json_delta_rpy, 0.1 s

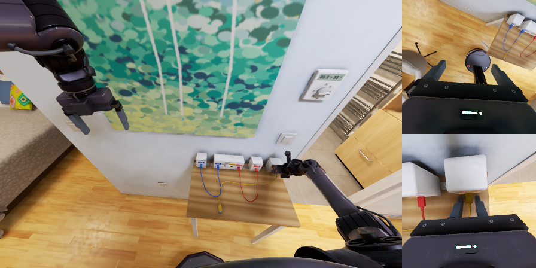R 504 -569 50, 41 -10 -91, -25 -97 -1, 28. L 507 226 541, 0 0 -100, 0 -100 0, 110. Base. Camera 137 -16 820, 71 -12 -69, -17 -99 0

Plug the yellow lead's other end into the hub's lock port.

{"right": {"position": {"x": -0.2, "y": 0.7, "z": 1.6}}}
